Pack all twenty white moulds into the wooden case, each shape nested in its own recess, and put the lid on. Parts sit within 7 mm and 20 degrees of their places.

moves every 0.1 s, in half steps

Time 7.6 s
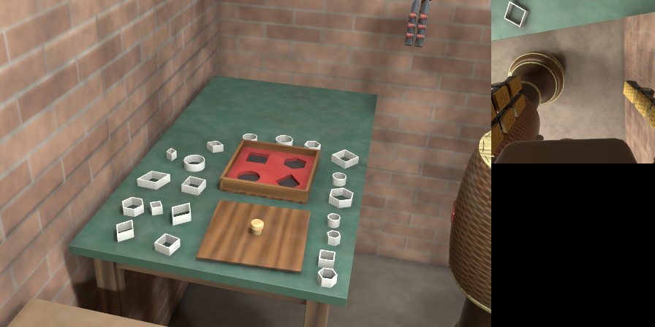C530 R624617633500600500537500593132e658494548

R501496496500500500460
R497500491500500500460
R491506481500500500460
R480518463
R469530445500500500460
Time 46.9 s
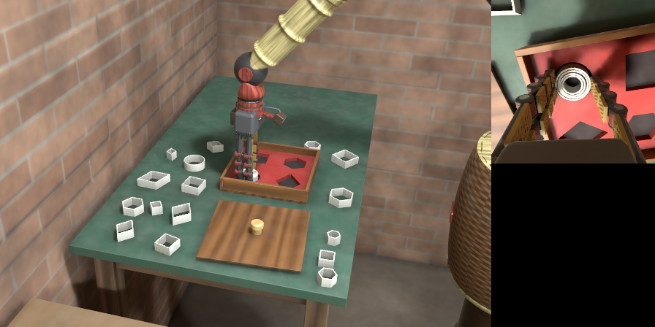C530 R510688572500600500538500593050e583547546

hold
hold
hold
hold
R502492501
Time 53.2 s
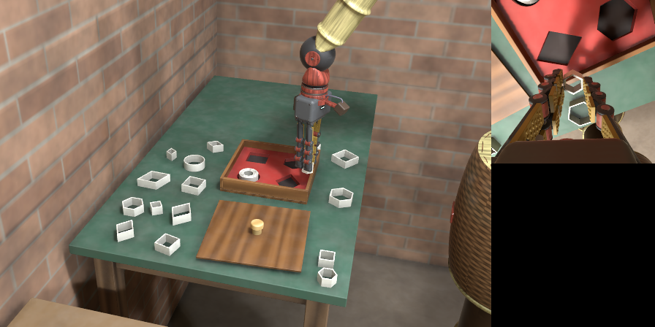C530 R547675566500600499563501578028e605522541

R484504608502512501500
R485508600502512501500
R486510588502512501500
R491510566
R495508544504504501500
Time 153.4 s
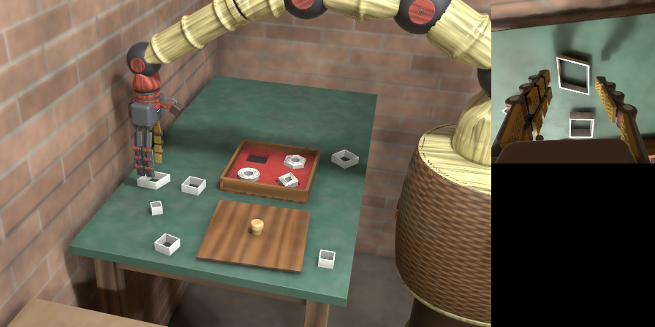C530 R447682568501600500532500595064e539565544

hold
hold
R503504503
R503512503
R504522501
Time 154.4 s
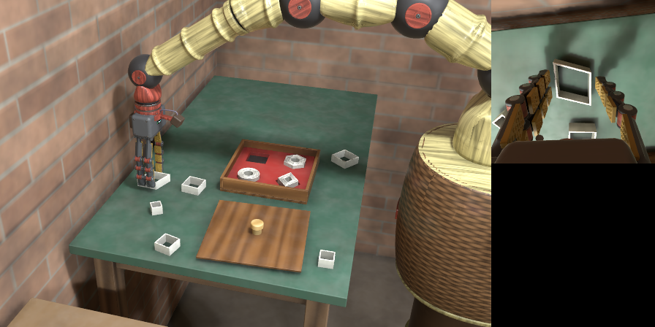C530 R447690569500600500531500595064e538571544

hold
R504496501500500500483
hold
hold
hold
hold
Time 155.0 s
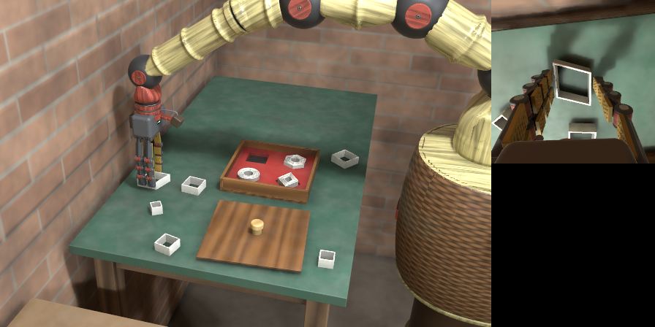C530 R447690569500600500531500595054e538571544

hold
hold
R504496499500500500495
hold
hold
R504494501
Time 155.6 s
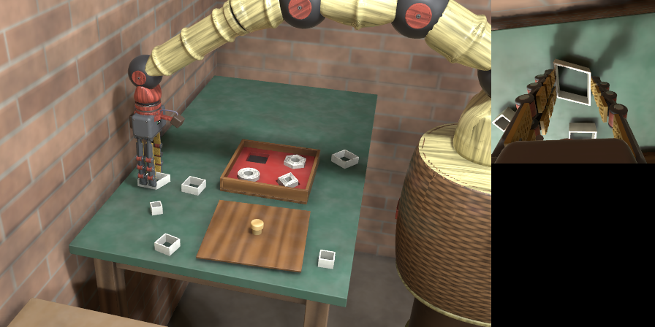C530 R447690568500600500531500595050e538571544

R504482501
R504464501499498502500
R515438500499490502500
R534424500500482500500
R570438498500474500500
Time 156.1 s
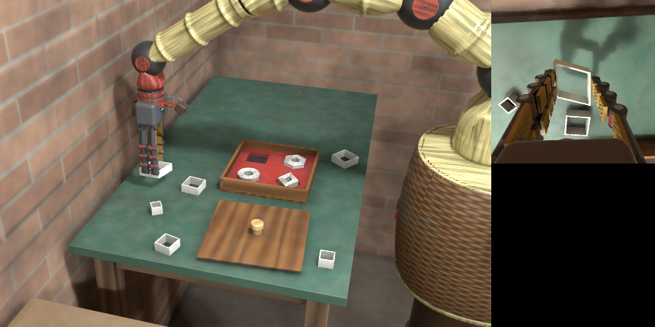C530 R450679568499600500525500597049e542559544

R599466496499468498500
R614486497499464498500
R614492497499464498500
R614498497499464498500
R614498497501464498500
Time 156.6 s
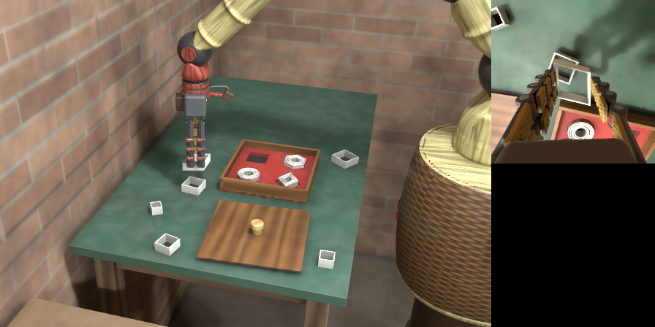C530 R479675567499600500493500600049e557538543

R614496495501464498500
R616496495501466498500
R616496497499466498500
R614498497499464498500
R612502496501464498500
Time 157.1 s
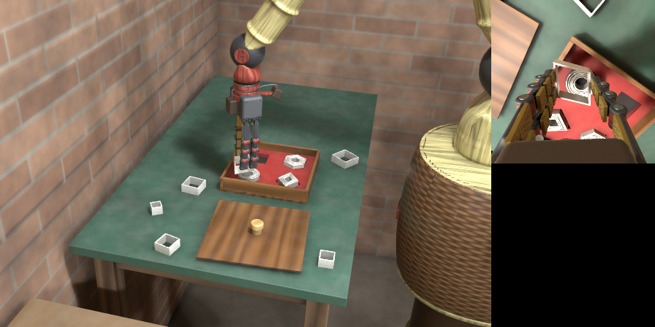C530 R509675566499600500460500592049e572524543

R612506496501466498500
R601508497499470498500
R584510498499474498500
R559510497501482498500
R538508499501490498500
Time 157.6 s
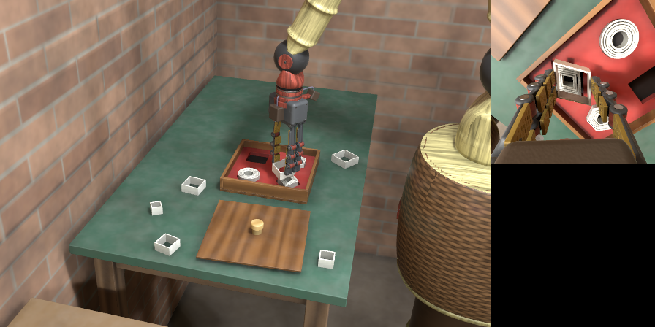C530 R533678566499600500438500578049e582519543

R519502499
hold
hold
hold
R501502498
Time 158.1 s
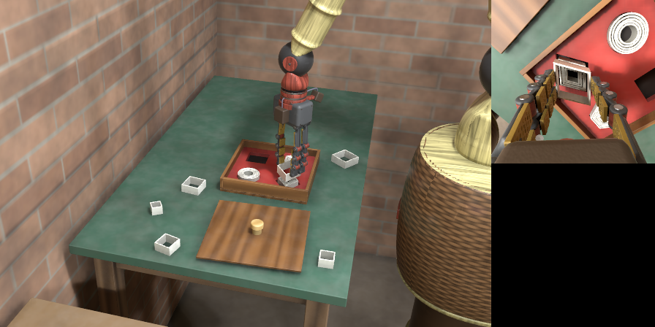C530 R535679565500600500437500577049e583519544

R501506498
R502508499
R502508501
R502508501
R502506501
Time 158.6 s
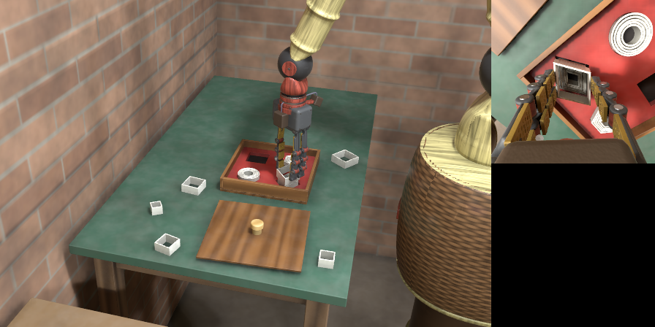C530 R535682565500600500437500577049e581521544

R504506499
R504508499
R502508501
R501508502
R502508501
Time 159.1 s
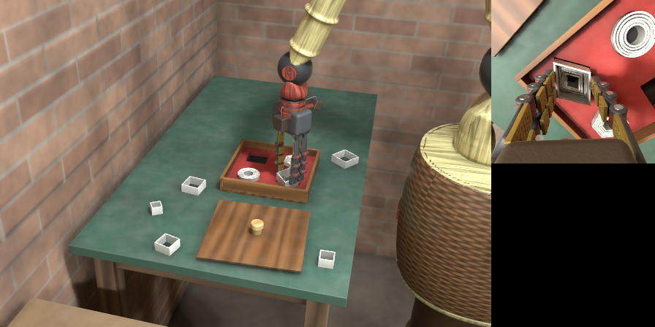C530 R535685565500600500437500577049e580523545

R502508501
R502506501
R502506501
R502508501
R502508501
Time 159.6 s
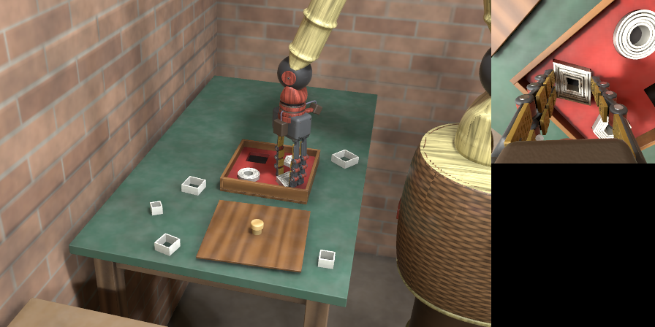C530 R535688565500600500437500577050e578525546

hold
hold
hold
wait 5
R502496501500502500510
R502496501500502500506
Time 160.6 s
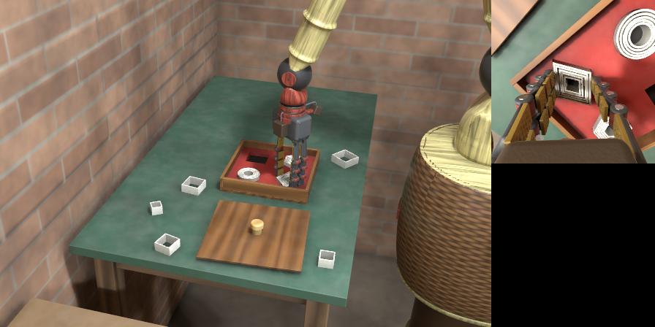C530 R535688565500600500437500578050e578525546

hold
hold
hold
hold
hold
hold
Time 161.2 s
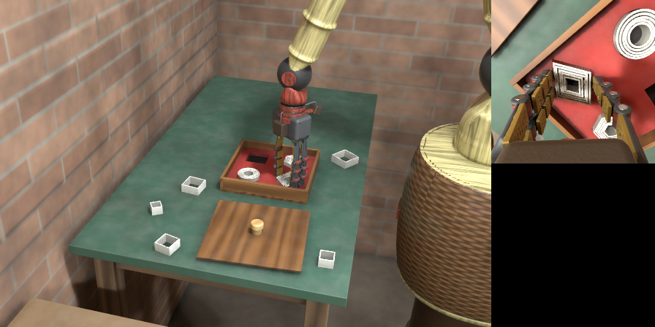C530 R535688565500600500437500578057e578525546

R502490501
R502478501
R491462495500502500483
R470448489500506500500
R441452480500510500500
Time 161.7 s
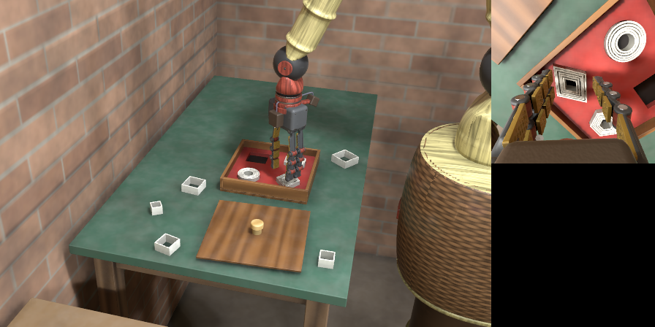C530 R530680564500600500440500580057e580521543

R417474471500512500500
R404492465500512500500
R398496463499512502500
R400496464499512502500
R402496464499512502500
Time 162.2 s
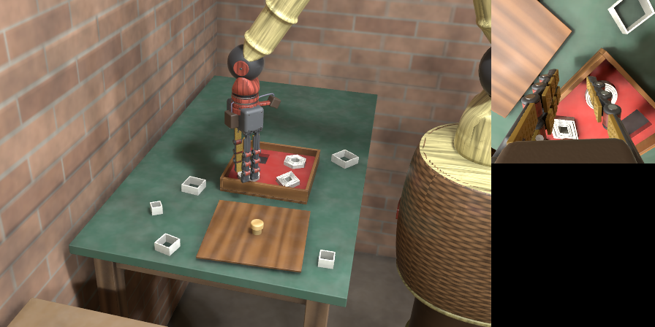C530 R504678554501600501449500586040e569526537

R402496464499512502500
R402496466499512502500
R402498466499512504500
R402498466499512504500
R402500466499514502500
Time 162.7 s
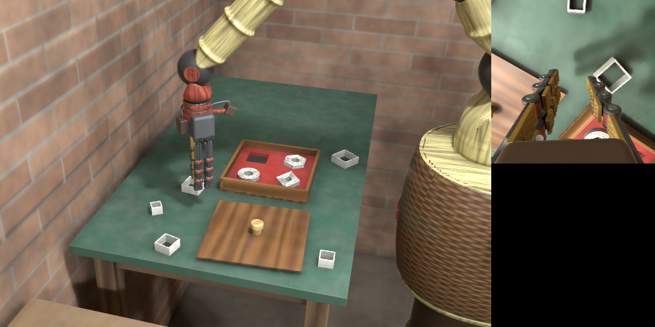C530 R476678544501600500460500592040e555537532

R402502466499514502500
R409508469499512502500
R423510473499510502500
R442512478499506504500
R462510487499504504500
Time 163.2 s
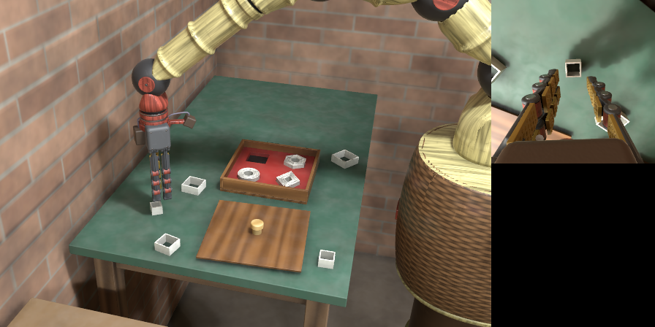C530 R456681537501600500468500595040e543552527

R483504495
hold
R502496501
hold
hold
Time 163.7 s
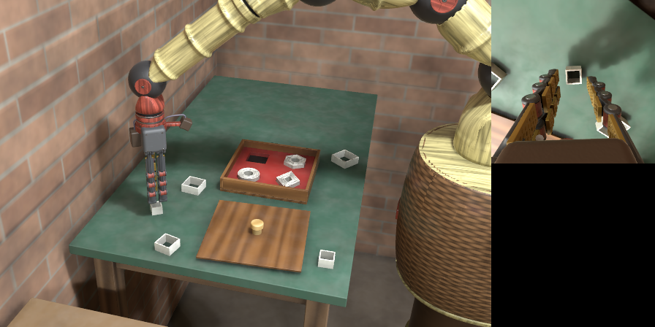C530 R453682536500600500469500595040e542554527

R502504501
R501514502
R501524502
R504528501
R504524501
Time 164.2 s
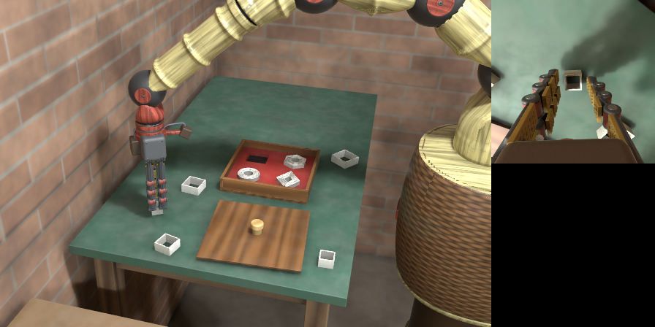C530 R453688536500600500469500595040e540558527

R504516501
R502504501
hold
hold
R504496501500500500481
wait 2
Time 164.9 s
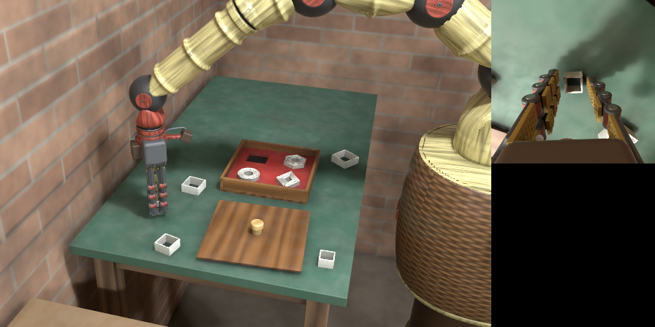C530 R453690536500600500469500595040e540560527

R502496501
hold
hold
hold
hold
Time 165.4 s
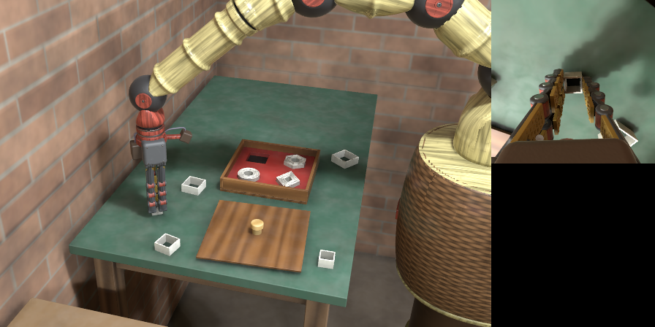C530 R453690536500600500469500595026e540560527

R502494501
R502480501500500500492
R505464504
R514438510499504502500
R527426523500510500500
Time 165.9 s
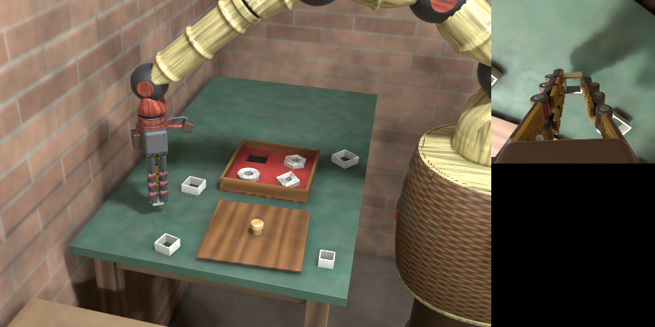C530 R455681537499600500471500596026e542554527

R549438546500516500500
R572468567499520498500
R583490577499522498500
R583494579501520498500
R583496579501520498500
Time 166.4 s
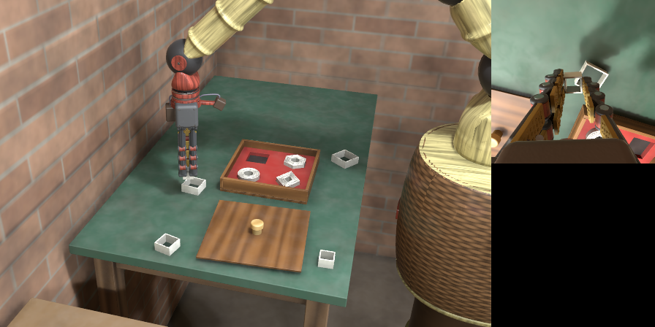C530 R473675556500600500489500599025e553540536

R583496577501520498500
R585496578501520498500
R585498578501520498500
R583496579502520501500
R583498579502520501500
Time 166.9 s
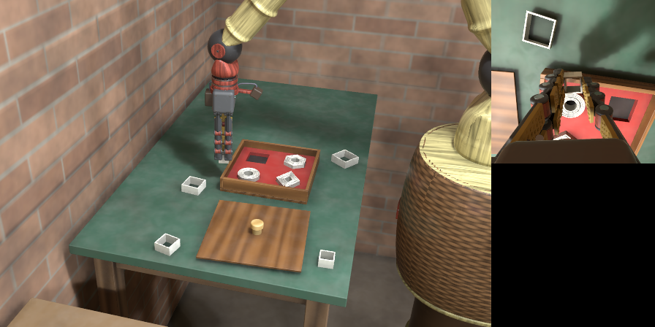C530 R495675577499600500508500600025e564532547

R583500579501520498500
R581504577501520498500
R574508568501518498500
R562510556501516498500
R544510540501510498500
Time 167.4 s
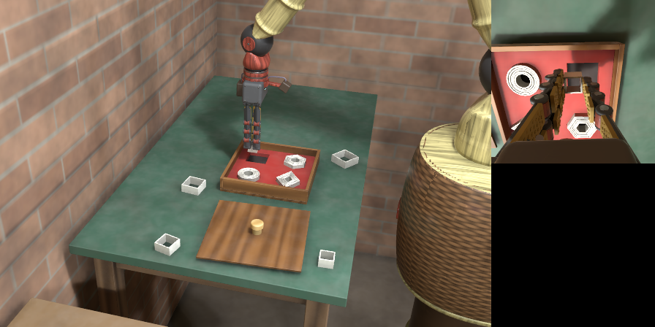C530 R513678594500600499523501597025e573530558

R528508525502506499500
R514502510
hold
R501496498
hold
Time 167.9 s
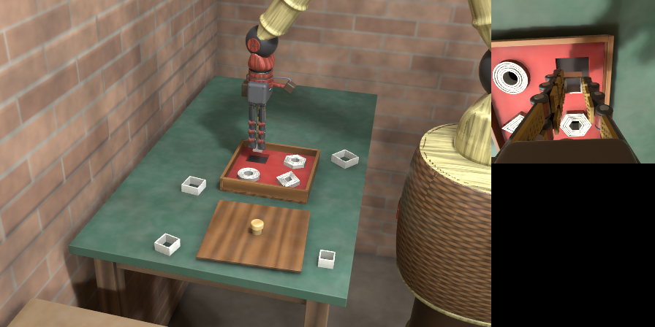C530 R516679598500600500526500597025e574530560

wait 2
R502500501
R500504500
R500506500
R500506500
R502508501
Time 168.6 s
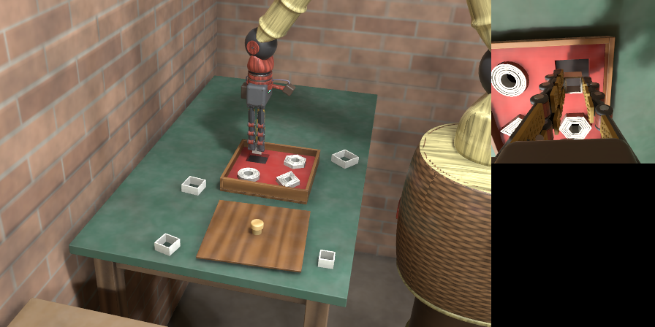C530 R516681598500600500526500597025e573531561

R502508499499500502500
R502506499
R502506499
R502508499
R502508499
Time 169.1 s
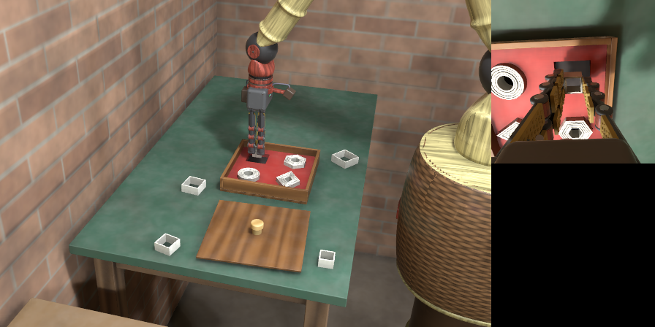C530 R516684598500600500526500597025e573533561

R502508501
R502508501
R501508498
R501506498
R502506499
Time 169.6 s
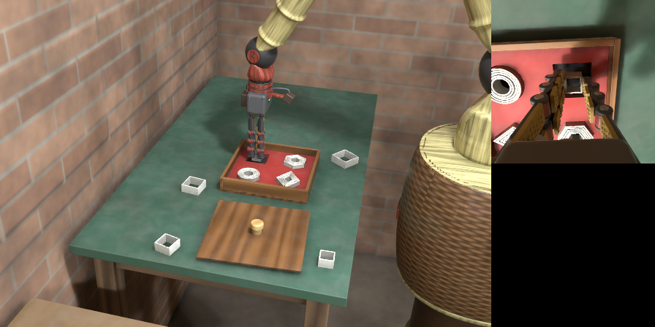C530 R516687598500600500526500597025e571535562

R502508499
R502506499
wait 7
R502496499500500500510
R502496499500500500506
hold
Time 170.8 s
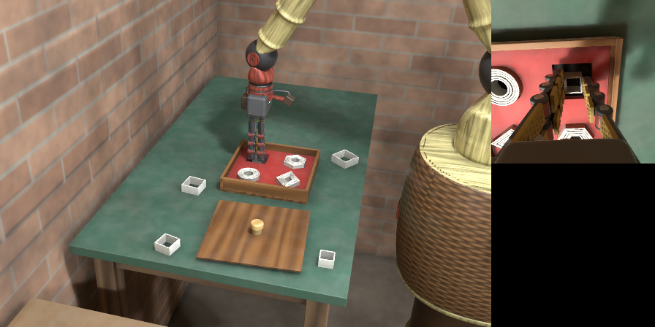C530 R516688598500600500526500597025e571536562

hold
hold
hold
R500494500
R500482500
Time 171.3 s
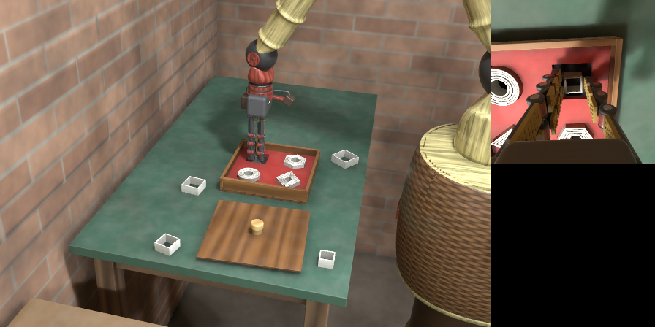C530 R516688598500600500526500597032e571536562

R504468495500500500514
R510454474
R517448449
R528462421
R534482402500498500500
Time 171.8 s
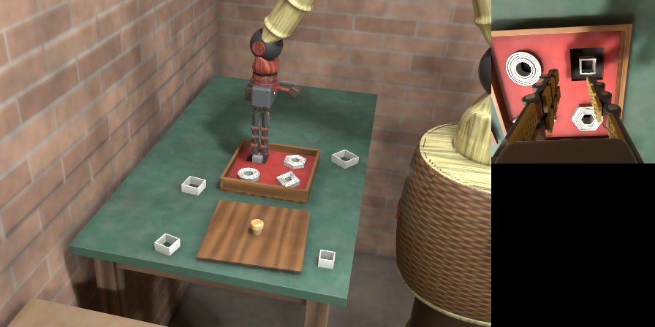C530 R519678588499600500526500597043e576526555

R534494393
R534498393
R534498395
R536498396498498499500
R536496396
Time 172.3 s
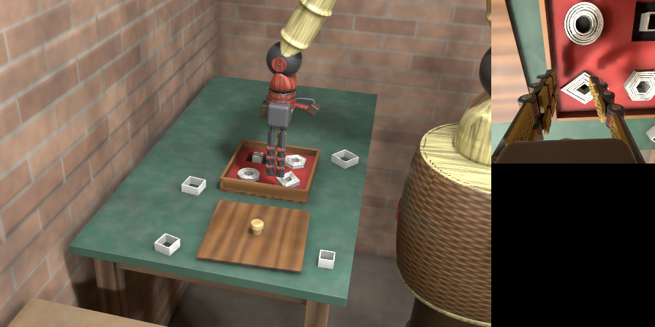C530 R528678559499600501525499597046e580519539

R538498394
R536498394498498499500
R536498396
R536498396
R536498396
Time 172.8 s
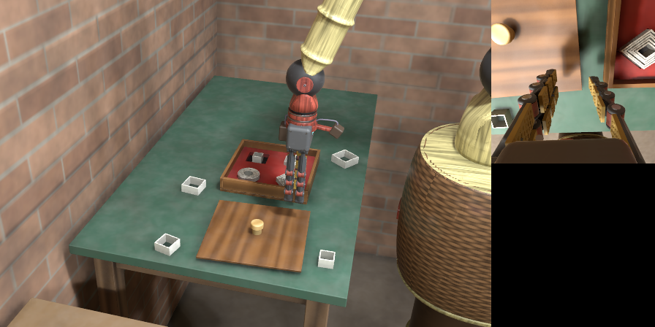C530 R538678531500600501524499597046e584515524

R536498394496498499500
R536498396
R536502396
R535506398
R530510409
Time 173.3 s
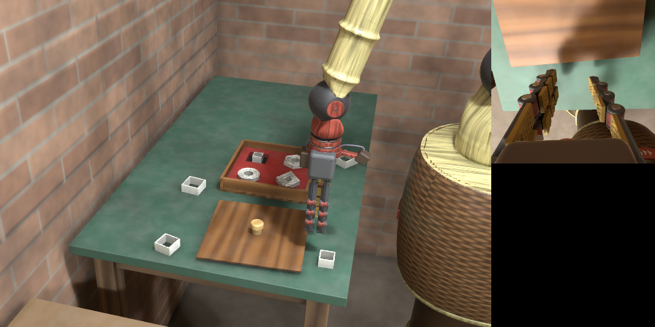C530 R546679505500600501523499597046e588513508

R525514424498498499500
R520512448
R514508469
R507504485496500501500
hold
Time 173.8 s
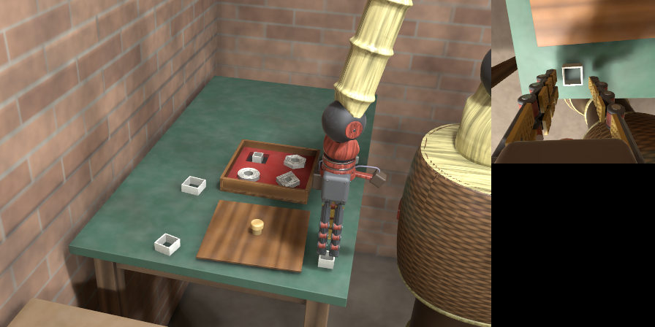C530 R552682490500600501522499597046e588515500

hold
hold
R502504501
R502514501
R501524502
